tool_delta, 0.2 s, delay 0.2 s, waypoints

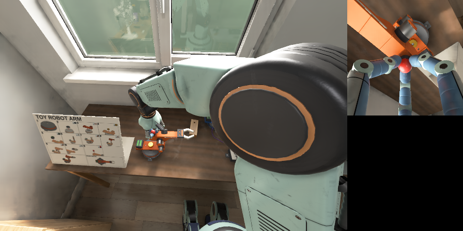R -100 523 318, -1 100 4, -97 0 -26, 14, tips 0 -15 145, 13 8 146, -13 8 146. Base. Camera 724, 0 78 63, 100 0 0

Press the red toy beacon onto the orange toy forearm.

R500498496500501500486t500519490i475485482m525485482 B500500500
